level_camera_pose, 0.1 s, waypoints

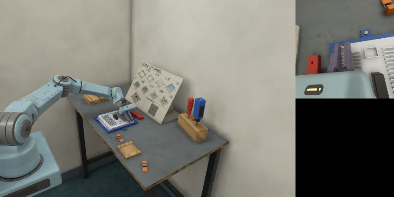R -84 649 1071, 52 52 -68, -80 1 -60, 10. Base. Camera 1481, 2 43 90, 100 -4 0
R479662518552552432420501440010 B500500500

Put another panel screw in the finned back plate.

R479662518551552432420501440013
